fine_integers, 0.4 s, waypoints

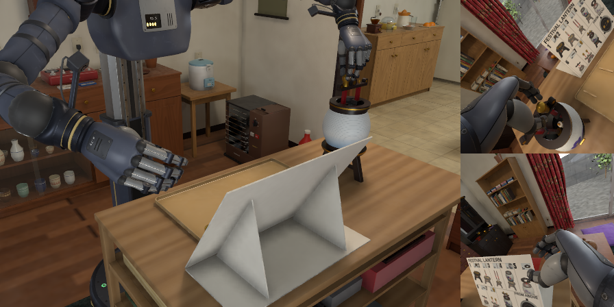R 655 -381 326, 18 86 -48, 98 -20 1, 34, tips 15 23 125, 21 71 125, 4 71 125, -12 72 122, -28 74 109. L 560 340 330, -1 0 -100, -85 53 0, 32, tips 15 -23 124, 24 -70 125, 7 -70 126, -10 -41 65, -21 -39 59. Base. Camera 1157 -756 618, -64 65 -41, 71 70 1
65474,-38054,32595,-17515,-14377,-10426,3368,1458,2267,12451,2097,7128,12510,405,7140,12484,-1239,7189,12171,-2752,7424,10884,55975,33979,33008,15207,-27434,-25,3232,1506,-2285,12414,2365,-6994,12504,668,-7041,12567,-985,-4122,6537,-2106,-3855,5934,0,0,0

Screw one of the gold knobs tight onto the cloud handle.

65518,-38103,32552,-17581,-14399,-10411,3408,1466,2234,12456,2094,7139,12509,404,7078,12491,-1242,7170,12174,-2746,7408,10883,55958,33884,32965,22673,-21647,-13,3258,1428,-2282,12419,2361,-6964,12501,667,-7090,12562,-987,-4126,6551,-2078,-3863,5951,-14,-112,3
